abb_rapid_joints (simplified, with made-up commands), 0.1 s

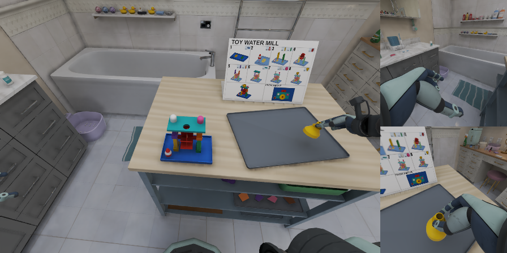R joints 127 105 81 96 74 10 -19, 417 -573 119, 52 44 -73, 41 -88 -24, 7, tips 13 24 104, 13 51 105, 5 37 57, -9 34 51. L joints 130 120 86 133 70 3 -19, 379 407 152, 47 -57 -68, -77 -64 1, 50, tips 13 4 105, 12 -82 105, 5 -36 62, -9 -34 55. Torso joints 666. Base. Head -12 48. Camera 128 -17 548, 65 -14 -74, -21 -98 0
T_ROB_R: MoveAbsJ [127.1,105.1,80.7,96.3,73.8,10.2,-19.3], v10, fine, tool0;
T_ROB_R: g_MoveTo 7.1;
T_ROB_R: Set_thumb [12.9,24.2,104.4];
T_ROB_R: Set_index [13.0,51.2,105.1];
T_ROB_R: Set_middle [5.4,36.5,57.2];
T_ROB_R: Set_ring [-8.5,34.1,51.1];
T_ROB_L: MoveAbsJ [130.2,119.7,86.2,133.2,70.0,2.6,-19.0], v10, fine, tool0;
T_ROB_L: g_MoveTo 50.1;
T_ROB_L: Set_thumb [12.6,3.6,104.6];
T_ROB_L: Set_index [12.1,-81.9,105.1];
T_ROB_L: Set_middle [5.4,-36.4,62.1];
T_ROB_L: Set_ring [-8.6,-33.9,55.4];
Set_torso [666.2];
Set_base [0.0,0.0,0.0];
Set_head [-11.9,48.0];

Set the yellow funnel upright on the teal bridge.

T_ROB_R: MoveAbsJ [128.1,97.3,80.9,94.1,80.2,4.0,-6.9], v400, fine, tool0;
T_ROB_R: g_MoveTo 0.0;
T_ROB_R: Set_thumb [13.8,36.5,100.7];
T_ROB_R: Set_index [15.1,40.3,101.3];
T_ROB_R: Set_middle [5.4,36.5,54.2];
T_ROB_R: Set_ring [-8.5,34.1,49.1];
T_ROB_L: g_MoveTo 50.4;
T_ROB_L: Set_thumb [12.6,3.9,104.5];
T_ROB_L: Set_index [12.2,-81.9,105.1];
T_ROB_L: Set_middle [5.4,-36.4,62.2];
T_ROB_L: Set_ring [-8.6,-33.9,55.5];
